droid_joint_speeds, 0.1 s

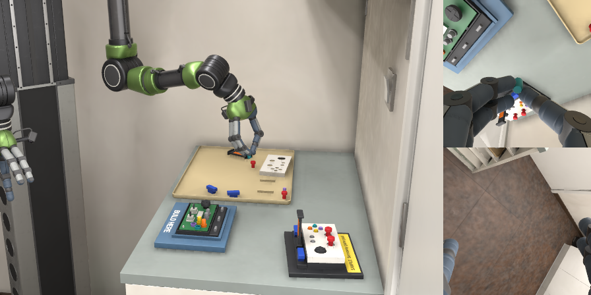R joints 0 -35 130 0 -99 0, 310 -221 1003, 58 0 -82, 82 0 58, 126, tips 0 -75 146, 12 74 147, -12 74 147. L joints 14 -6 110 -30 -71 -101, 504 358 1023, 38 -8 -92, 13 99 -3, 3, tips 0 10 145, 12 -10 146, -12 -10 146. Torso joints 823. Base. Camera 1600 -653 1534, -73 61 -32, 64 77 0

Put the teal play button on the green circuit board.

[0.00, 0.00, 0.00, 0.00, 0.00, 0.00, 0.00, 0.000, 0.000, 0.000, 0.000, 0.000, 0.000, 0.000, 0.000, 0.000, -0.42, 0.20, -0.34, 0.36, 0.18, -0.63, 1.00, 0.000, 0.000, 0.000, 0.000, 0.000, 0.000, 0.000, 0.000, 0.000, 0.000, 0.000, 0.000, 0.00]
